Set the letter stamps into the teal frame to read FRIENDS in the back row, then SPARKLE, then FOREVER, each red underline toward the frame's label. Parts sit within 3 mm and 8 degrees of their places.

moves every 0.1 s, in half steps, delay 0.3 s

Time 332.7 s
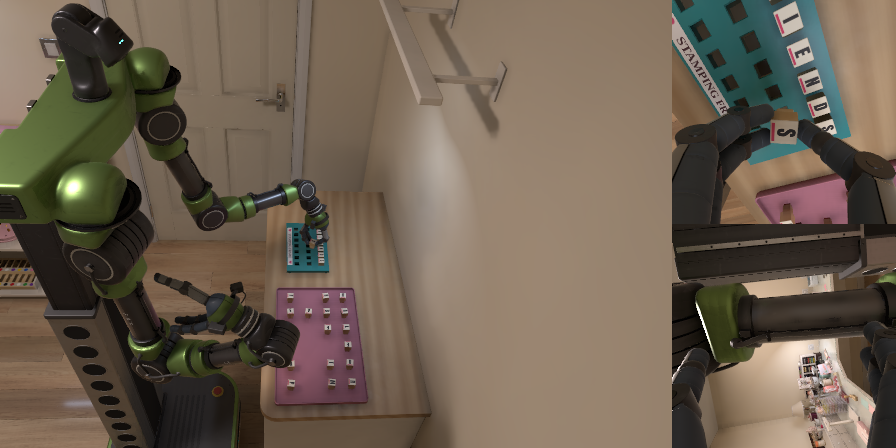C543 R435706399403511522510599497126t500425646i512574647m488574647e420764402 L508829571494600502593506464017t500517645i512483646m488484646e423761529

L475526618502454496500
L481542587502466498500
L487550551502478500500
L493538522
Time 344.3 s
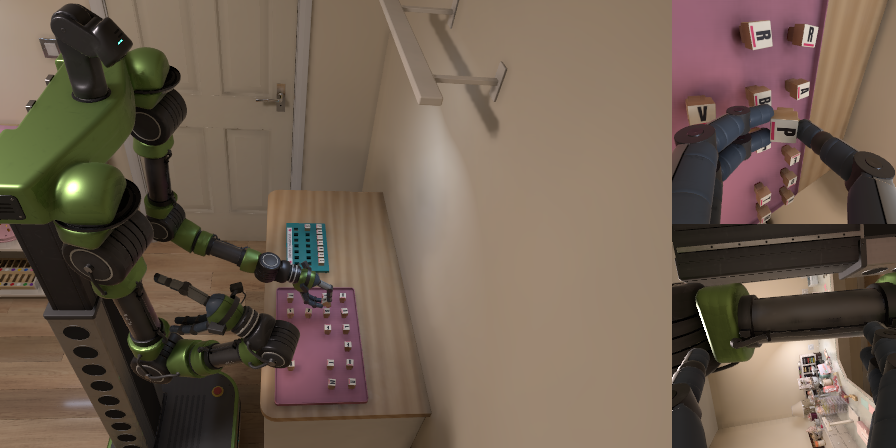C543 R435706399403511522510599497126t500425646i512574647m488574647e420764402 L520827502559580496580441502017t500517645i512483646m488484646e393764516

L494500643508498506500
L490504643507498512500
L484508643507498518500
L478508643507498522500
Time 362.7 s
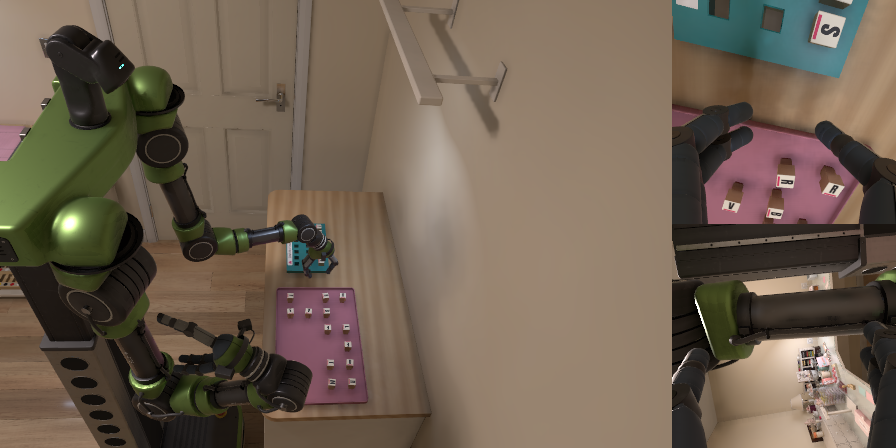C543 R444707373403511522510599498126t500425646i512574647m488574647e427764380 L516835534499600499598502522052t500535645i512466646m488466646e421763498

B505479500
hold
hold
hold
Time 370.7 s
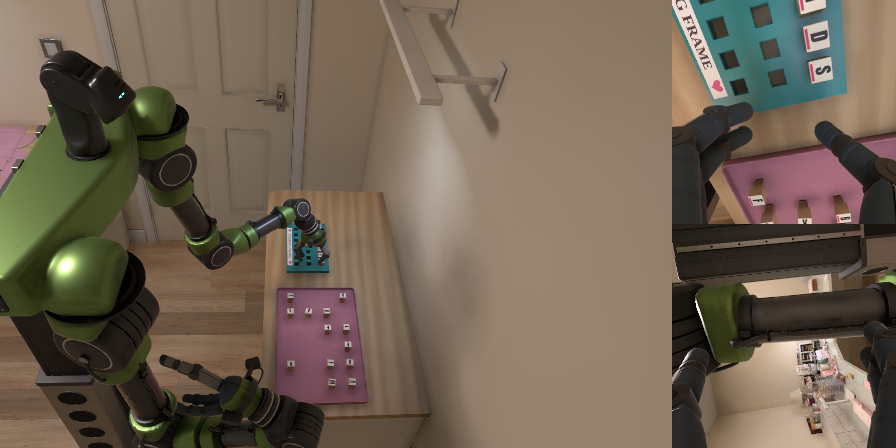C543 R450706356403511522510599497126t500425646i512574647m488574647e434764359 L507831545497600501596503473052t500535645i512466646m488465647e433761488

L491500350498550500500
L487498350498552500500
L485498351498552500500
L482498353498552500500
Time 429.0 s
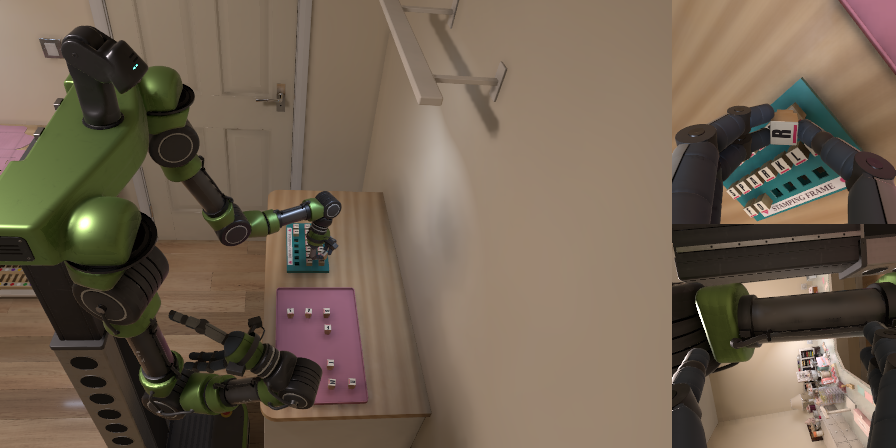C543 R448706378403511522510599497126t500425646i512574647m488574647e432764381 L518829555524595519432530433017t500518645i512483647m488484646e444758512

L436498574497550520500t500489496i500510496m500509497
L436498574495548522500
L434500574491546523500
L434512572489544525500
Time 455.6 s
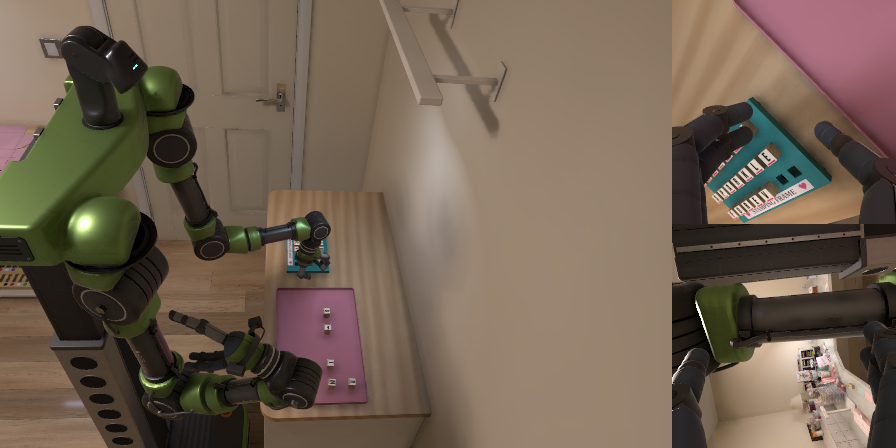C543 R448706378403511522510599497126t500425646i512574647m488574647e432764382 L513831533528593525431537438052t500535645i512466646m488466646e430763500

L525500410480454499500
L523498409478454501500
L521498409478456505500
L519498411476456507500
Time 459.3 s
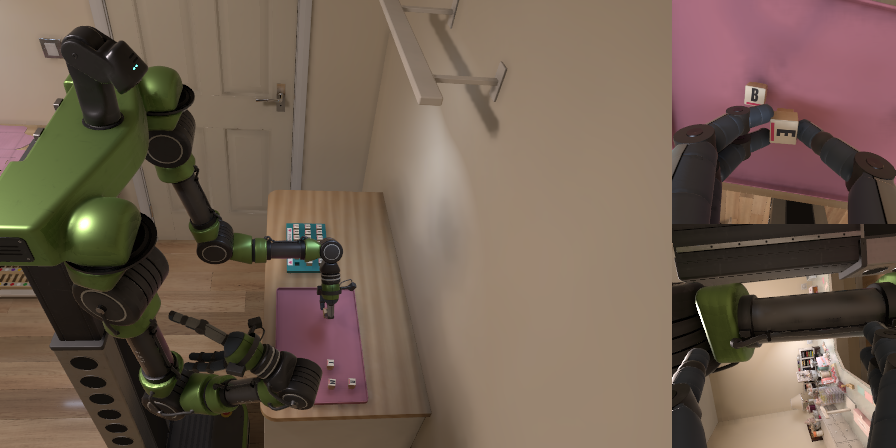C543 R448706378403511522510599497126t500425646i512574647m488574647e432764381 L523829492499600503521504402017t500517644i512483646m488483646e434762496

L469498586504452502500
L469498584504452502500
L469498584504452502500
L467500584504452500500
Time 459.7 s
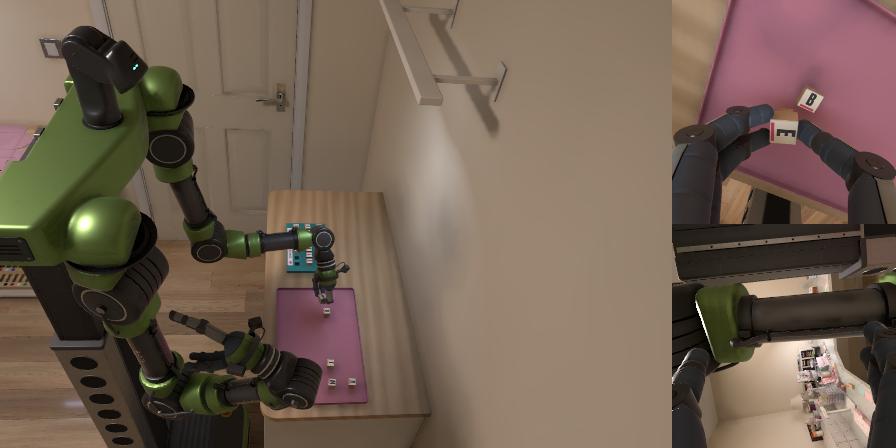C543 R448706378403511522510599497126t500425646i512574647m488574647e432764382 L518829506496600504547506412017t500517644i512483646m488483646e429763497

L467500584502452500500
L467500582502452500500
L465498582502452500500
L463498582502452500500
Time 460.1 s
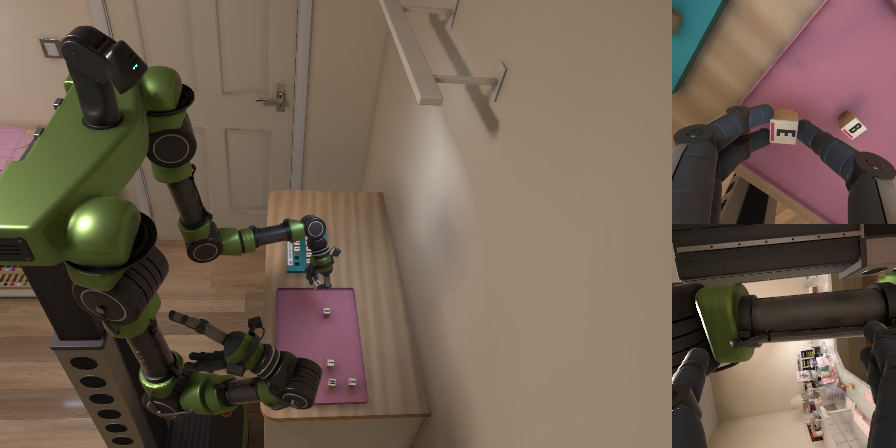C543 R448706378403511522510599497126t500425646i512574647m488574647e432764382 L513829520494600504568508427017t500517644i512483646m488483646e425764498

L463498582502452498500
L463498582502452498500
L463498580502452498500
L461500580500452498500
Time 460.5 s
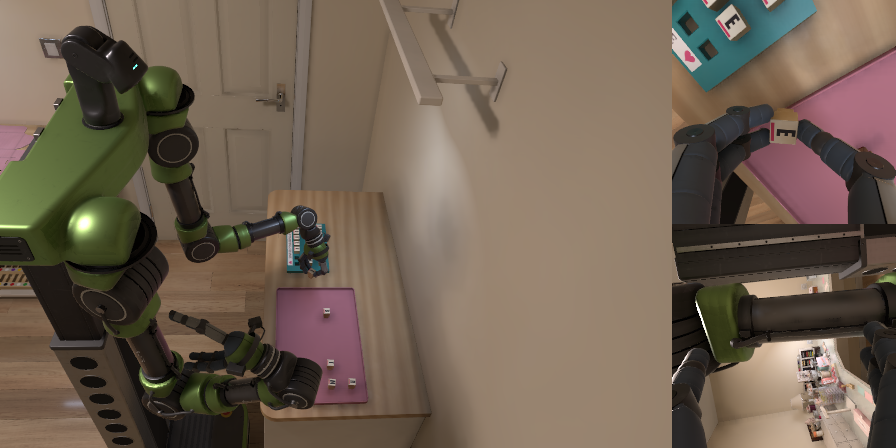C543 R448706378403511522510599497126t500425646i512574647m488574647e432764382 L508829533493600503585508448017t500517644i512483646m488483646e422764498

L461500580500452496500
L461502580500452496500
L458514579502452496500
L460528574502454496500
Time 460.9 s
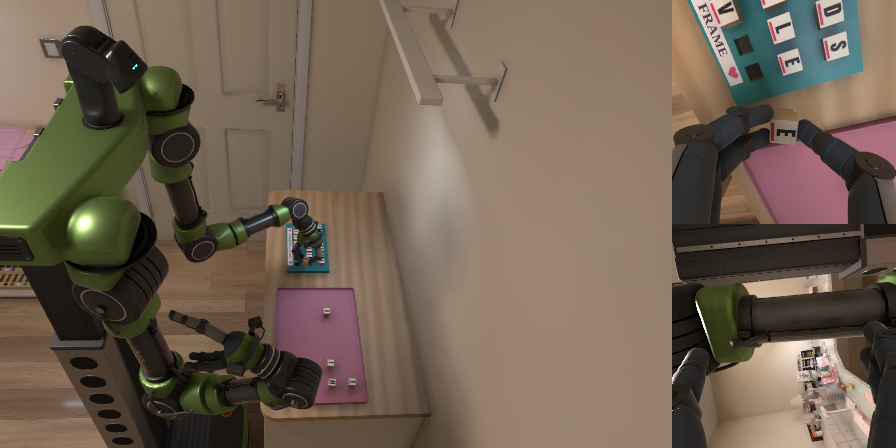C543 R448706378403511522510599497126t500425646i512574647m488574647e432764381 L502829546493600501596507473017t500517644i512483646m488483646e421764498

L469542554502466496500
L482550531
L491538513
L496522504
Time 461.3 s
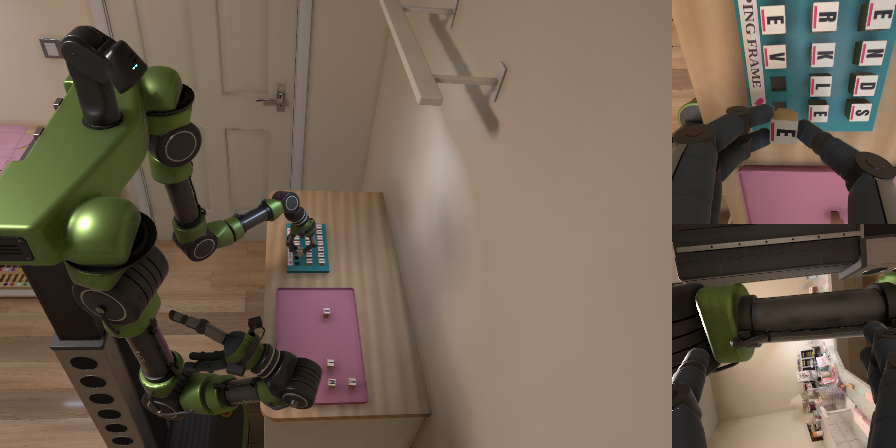C543 R448706378403511522510599497126t500425646i512574647m488574647e432764381 L496831559496600500600504499017t500517644i512483646m488483646e420764499

hold
L498502500500498500500
hold
hold
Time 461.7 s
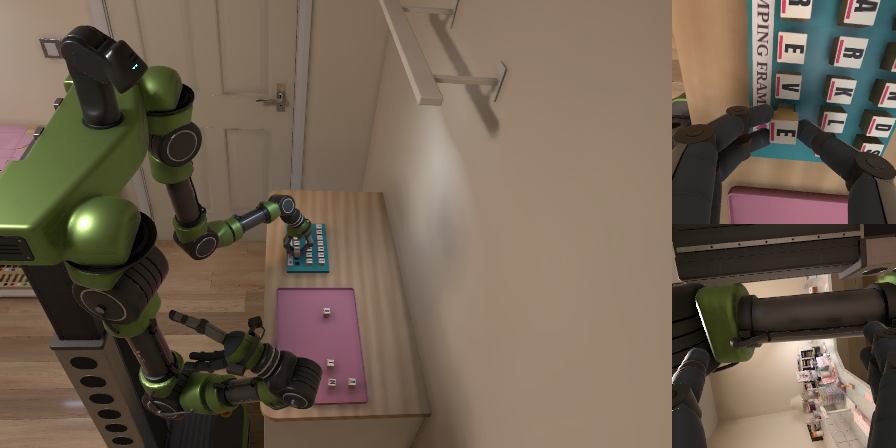C543 R448706378403511522510599497126t500425646i512574647m488574647e432764381 L494837563497600500600503508017t500517644i512483646m488483646e421764500

hold
L500500498500502500500
L500502498500506500500
L500506498500508502500
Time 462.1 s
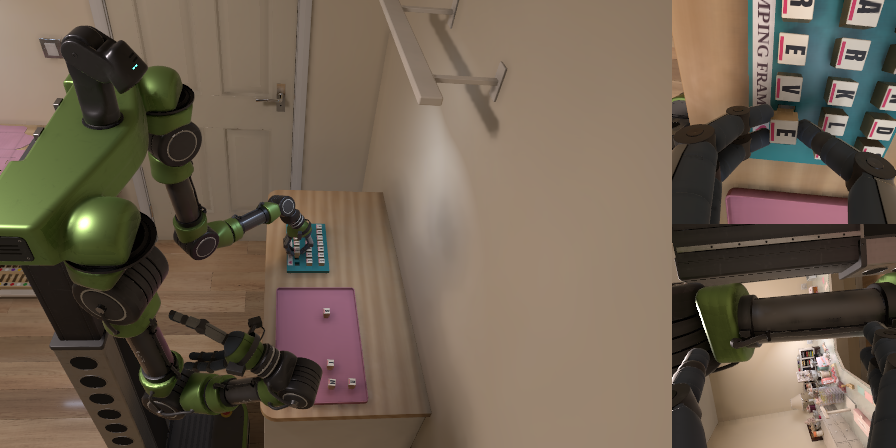C543 R448706378403511522510599497126t500425646i512574647m488574647e432764381 L494838563497600499600503509017t500517644i512483646m488483646e421764500

L498510498
L498512498
L498514498
L498514500
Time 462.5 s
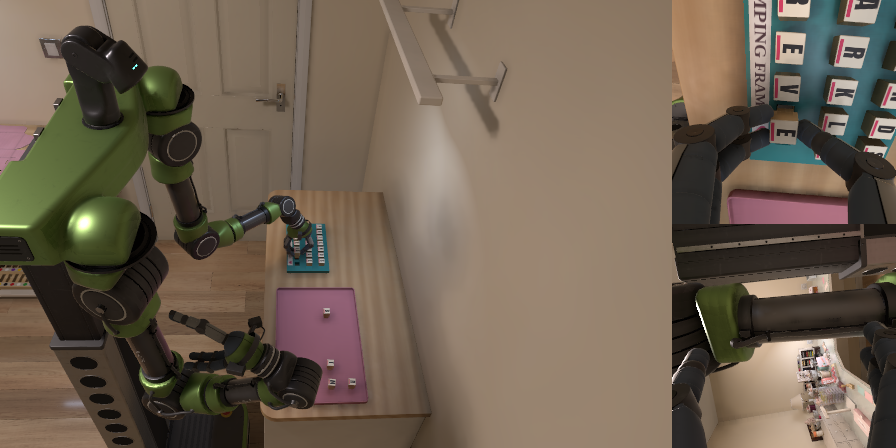C543 R448706378403511522510599497126t500425646i512574647m488574647e432764381 L494838563496600500600504506017t500517644i512483646m488483646e421764500

L498514500
L498514500
L498514500
L498510500
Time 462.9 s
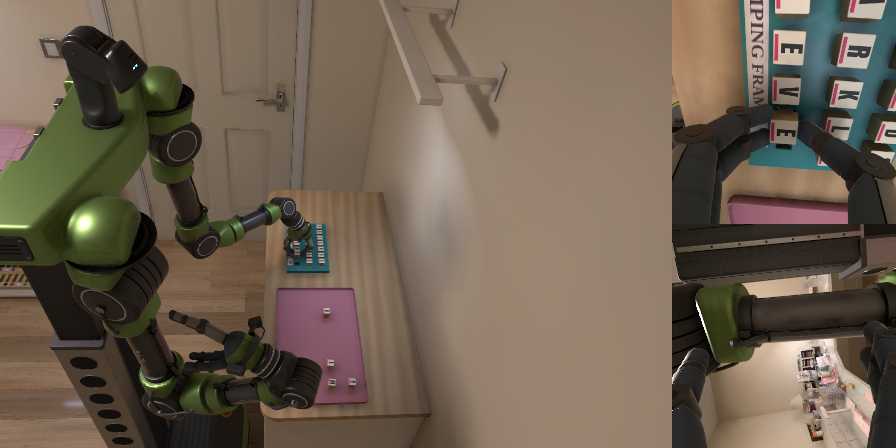C543 R448706378403511522510599497126t500425646i512574647m488574647e432764381 L494841563496600500600504505017t500517644i512483646m488484646e422764501

hold
hold
hold
Lt500491497m500509497
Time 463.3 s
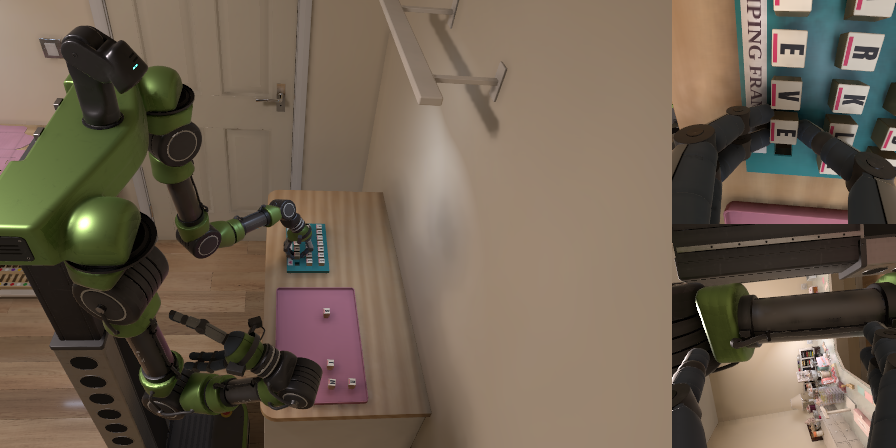C543 R448706378403511522510599497126t500425646i512574647m488574647e432764381 L494843563496600500600504505017t500517644i512483646m488484646e422764502

L498496498t500496499i500504499m500504499
L498494498t500501500i500499500m500499500
L498486498502500498500t500502500i500498500m500498500
L498468496504500496500t500503500i500497500m500497500
L504450492506502492500t500503500i500496500m500496500
L519442477509504479500t500510500i500490500m500490500
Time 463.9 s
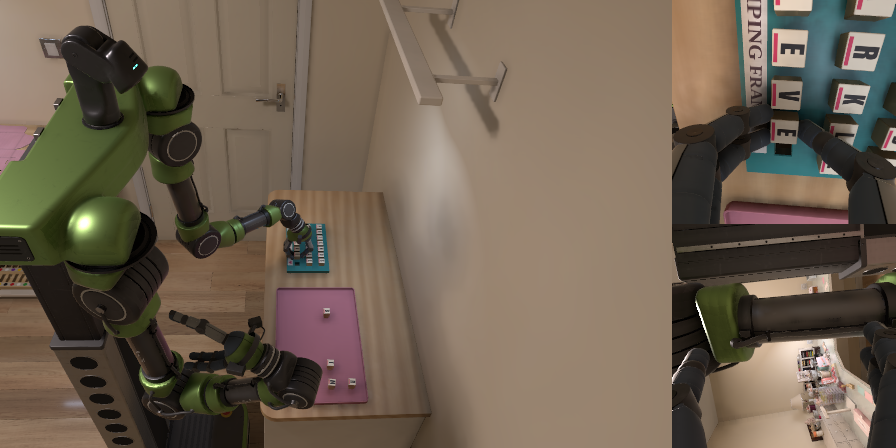C543 R448706378403511522510599497126t500425646i512574647m488574647e432764381 L494843563496600500600504505019t500519645i512482646m488483646e422764501

L536444460510508467500t500514500i500486500m500485500
L553460439510512457500
L568474422507514453500t500507500
L577488407505512450500t500503501
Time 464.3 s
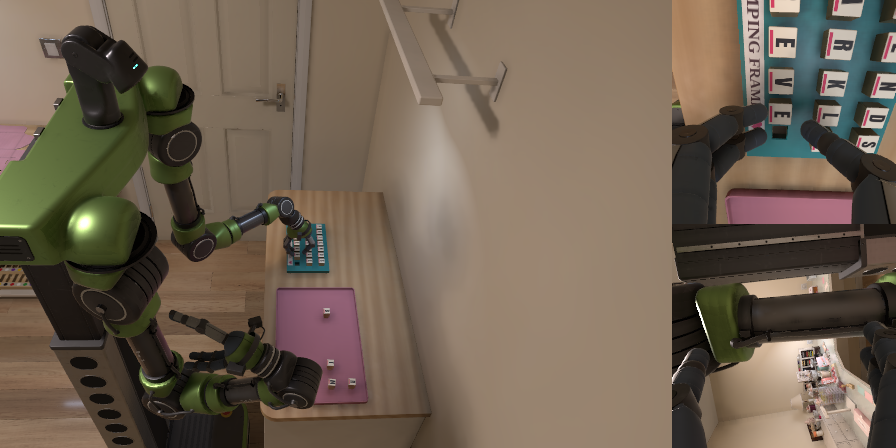C543 R448706378403511522510599497126t500425646i512574647m488574647e432764382 L496836561503600503600497504032t500525645i512476646m488476646e419764498

L584494397501512450500
L584500389499508452500i500499500
L583500385497506456500
L579498379498502460500
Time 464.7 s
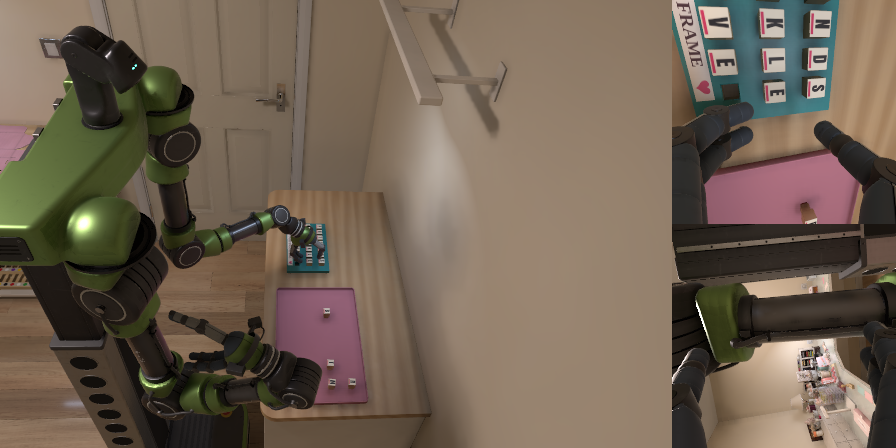C543 R448706378403511522510599497126t500425646i512574647m488574647e432764381 L508831549528596506596472496052t500535645i512466646m488466646e412764492

L575494375498500466500
L571494372496498472500
L566492368495496478500
L560496364493496488500
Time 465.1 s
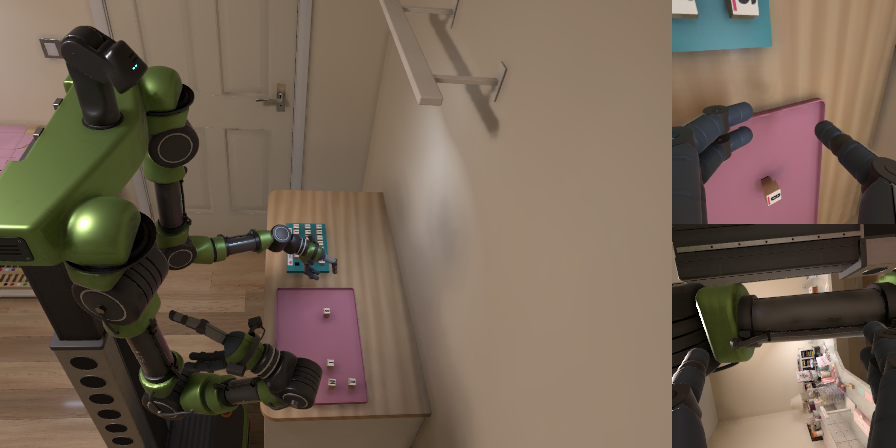C543 R448706378403511522510599497126t500425646i512574647m488574647e432764381 L522831530550586505586450493052t500535646i512466646m488466646e408764490

L556500363494496496500
L550504359492496504500
L548504357492494506500
L544504355493494510500
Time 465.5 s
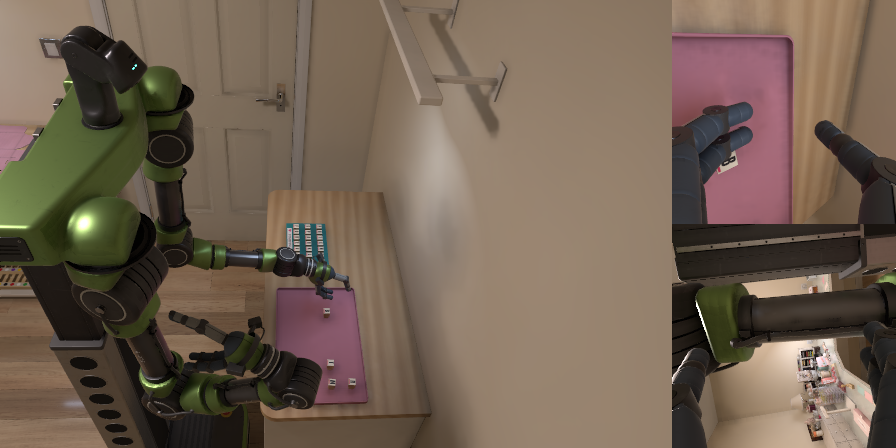C543 R448706378403511522510599497126t500425646i512574647m488574647e432764381 L534830509559581504581441496052t500535646i512466646m488466646e407764492

L540504355493494514500
L532504354491494521500
L526502352492494527500
L517500351492498535500
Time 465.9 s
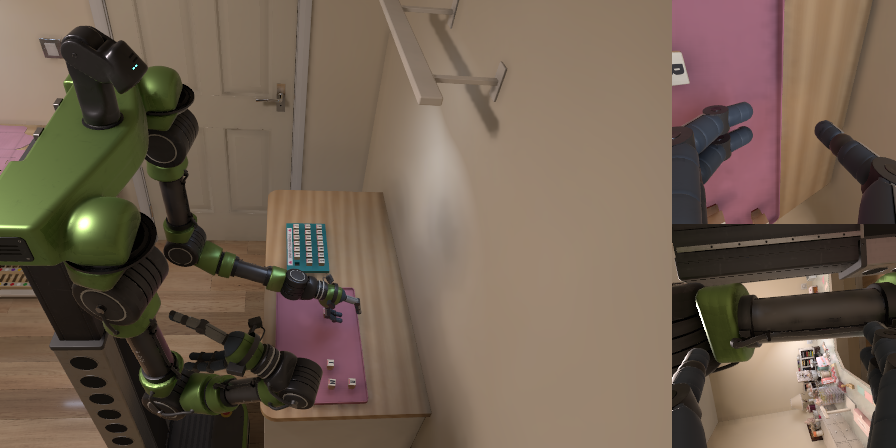C543 R448706378403511522510599497126t500425646i512574647m488574647e432764381 L542831487556583503583444501052t500535646i512466646m488466646e414764494

L509500351494500540500
L502500356495504546500
L496500366495508550500
L493508384497510552500
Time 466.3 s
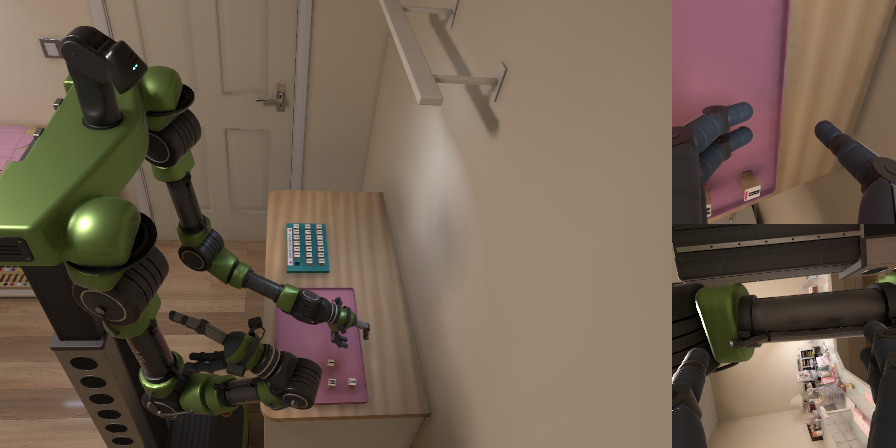C543 R448706378403511522510599497126t500425646i512574647m488574647e432764382 L546831463543590501590457506052t500535646i512466646m488466646e426763490

L492516402499510550500
L494520430502508542500
L496520458504504532500
L497514480503502520500
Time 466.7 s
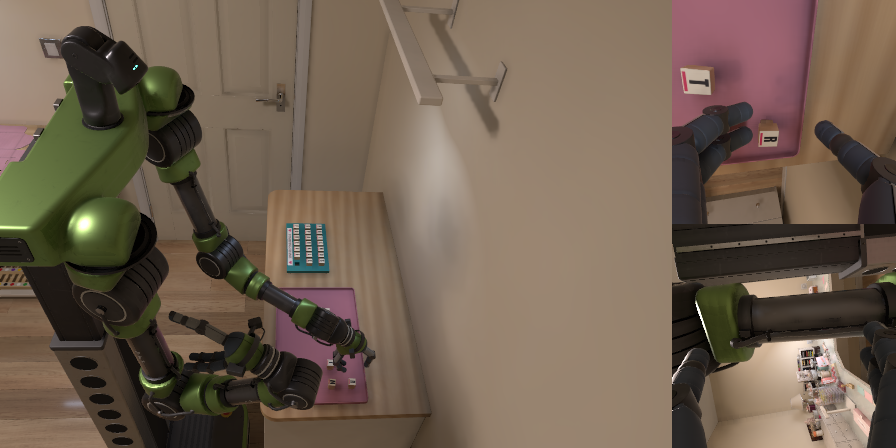C543 R448706378403511522510599497126t500425646i512574647m488574647e432764382 L546833442517599499598483503052t500535646i512466646m488466646e442759481

hold
hold
hold
hold
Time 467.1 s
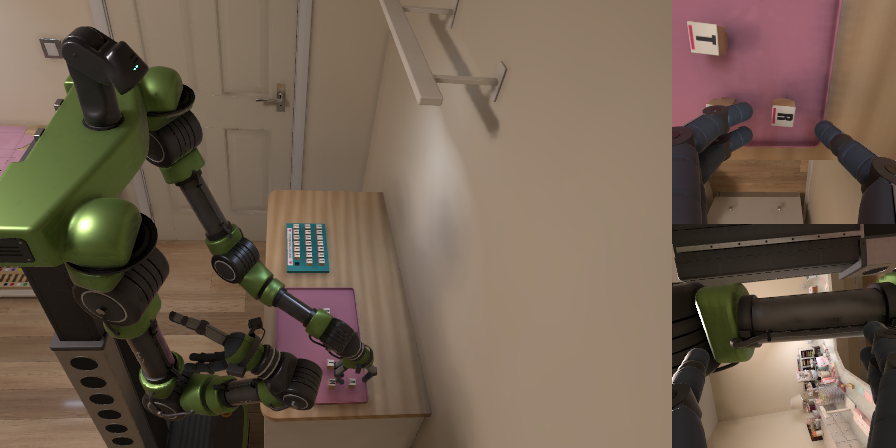C543 R448706378403511522510599497126t500425646i512574647m488574647e432764382 L545836435500600501600500500052t500535646i512466646m488466646e454753473

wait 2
L498498502
hold
L496498504
hold
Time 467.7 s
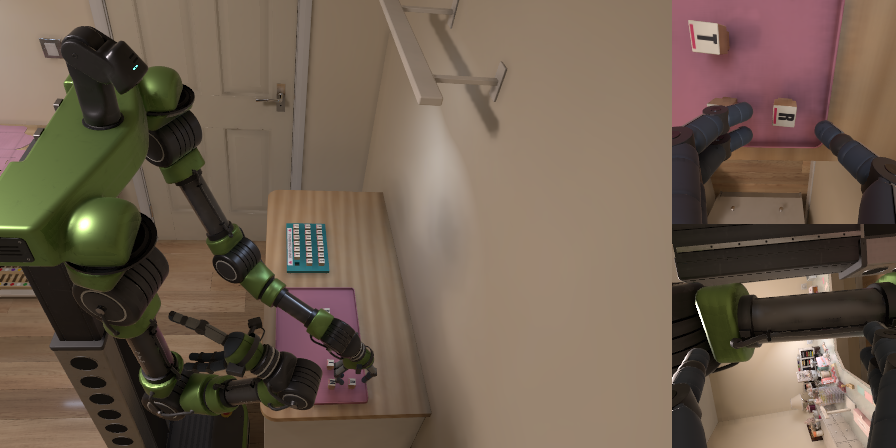C543 R448706378403511522510599497126t500425646i512574647m488574647e432764382 L545836435499600501600501500052t500535646i512466646m488466646e455752472

hold
hold
L498512502t500495499i500504500m500504500
L498524502498502502500t500488499i500512500m500512500
L500532502t500488500
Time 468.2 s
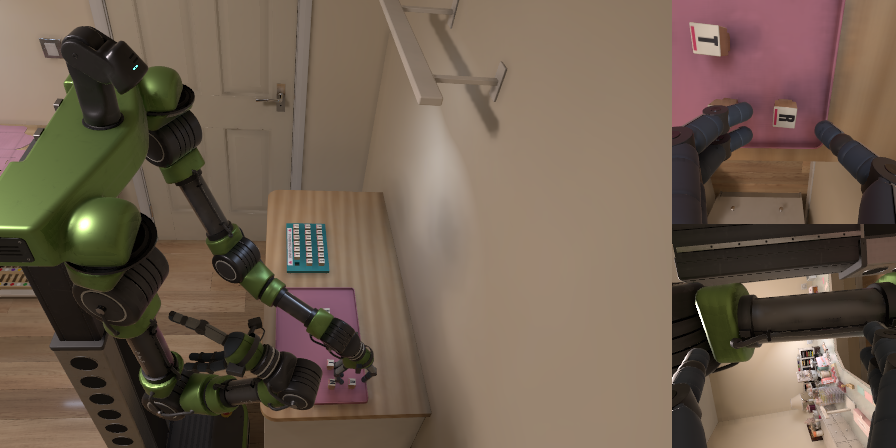C543 R448706378403511522510599497126t500425646i512574647m488574647e432764382 L544836435499600501600501500052t500535646i512466646m488466646e455753473

L500530502t500489500i500512500m500512500
L498522500t500489500i500512500m500512500
L498512500t500498500i500502500m500502500
Lt500494498i500505499m500505499
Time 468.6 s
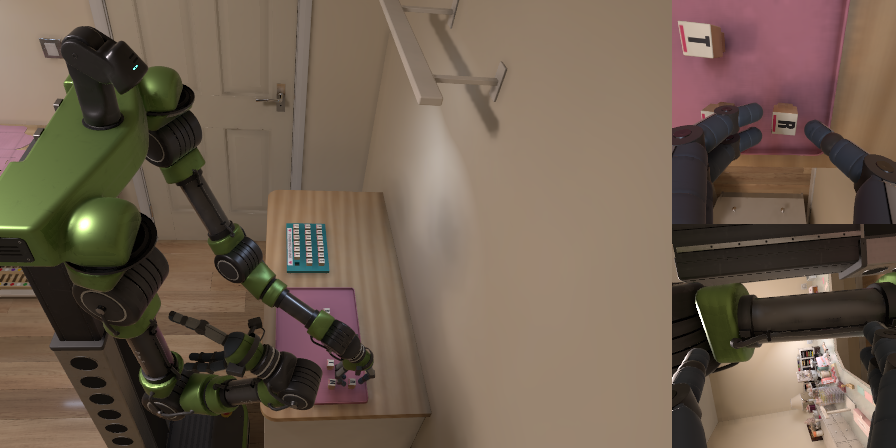C543 R448706378403511522510599497126t500425646i512574647m488574647e432764382 L545840435498600500600502499032t500525645i512475646m488475646e456752472

Lt500498499i500502499m500502499
Lt500493498i500506499m500506499
L498498502t500489496i500509497m500509497
L498494502t500488496i500510497m500510497
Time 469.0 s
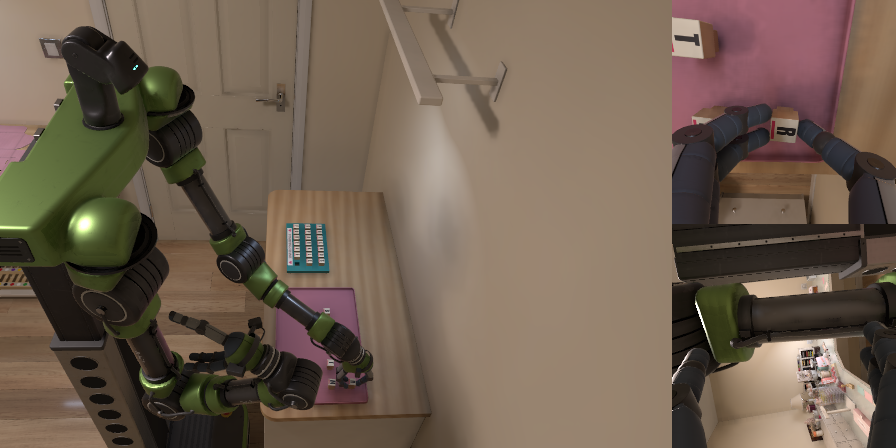C543 R448706378403511522510599497126t500425646i512574647m488574647e432764382 L545842435498600500600502499020t500519645i512482646m488482646e458751471

L498488502
L498470502500500498500
L498450504498500494500
L499438516495498480500
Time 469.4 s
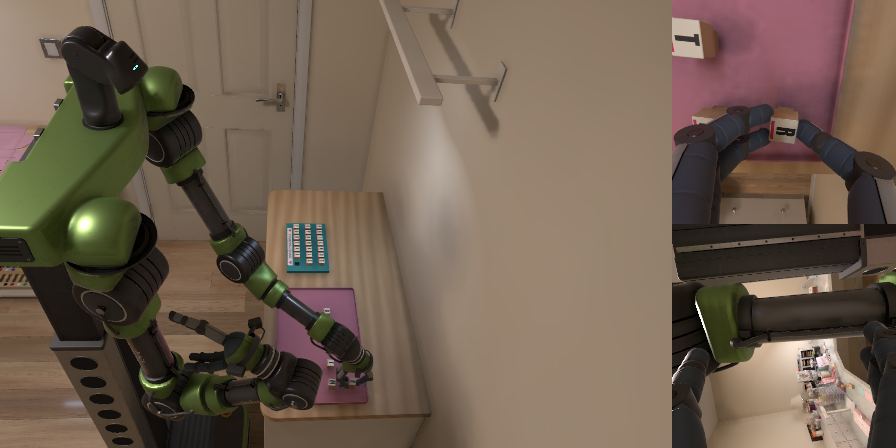C543 R448706378403511522510599497126t500425646i512574647m488574647e432764382 L545842435498600500600502499017t500517644i512483646m488483646e458751471

L498438534492496466500
L497450558493492456500
L499462580495490452500
L500476604499492450500
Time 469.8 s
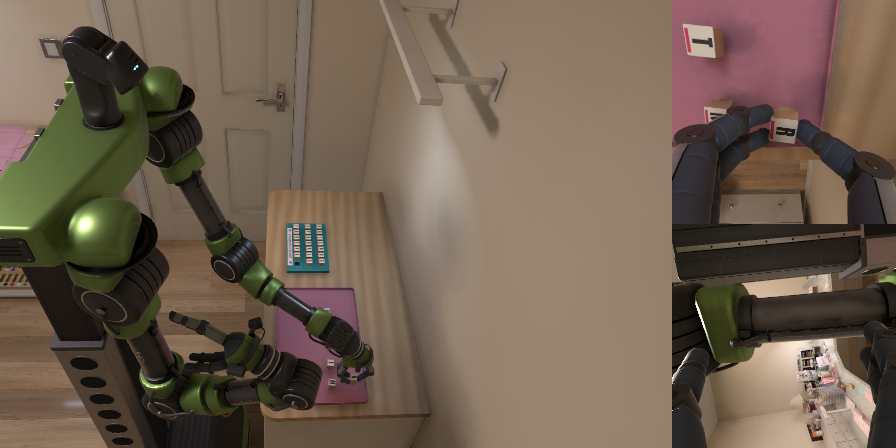C543 R448706378403511522510599497126t500425646i512574647m488574647e432764382 L545835436504600498600496500017t500517644i512483646m488483646e453754474

L499488622501492448500
L494494637503496450500
L486498643505500454500
L476498648506504462500
